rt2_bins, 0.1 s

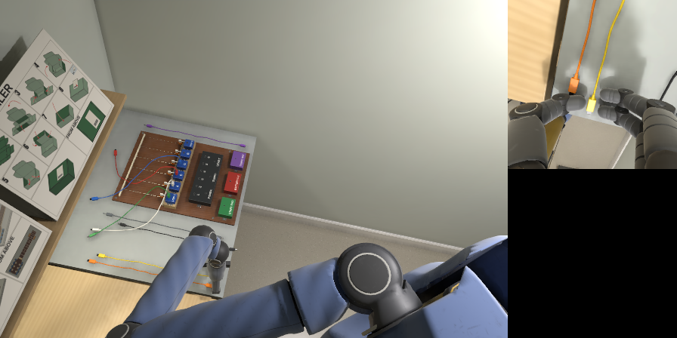R 257 -579 10, 0 0 -100, -36 -93 0, 19, tips 0 -22 159, 15 21 161, -15 20 160. Base. Camera 505 -137 1557, -32 -45 -83, -90 42 12

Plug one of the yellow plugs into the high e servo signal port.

0 127 128 127 128 128 128 223 128 128 128 128 128 128 128 128 128 128 128 128
